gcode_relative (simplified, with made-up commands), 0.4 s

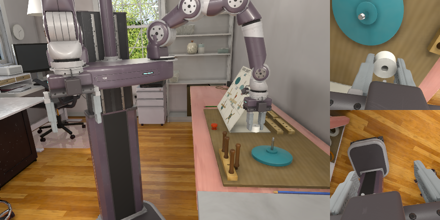R 343 -230 284, 0 0 -100, 0 -100 0, 94. L 367 440 120, -1 0 -100, -46 -89 0, 36. Base. Camera 910 -303 472, -82 48 -30, 51 86 -4

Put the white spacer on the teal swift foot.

T1 G91 G1 X0.2 Y-0.3 Z-0.1
T2 G91 G1 X75.0 Y3.5 Z16.9 A0.0 B-0.3 C-1.9 S30.0
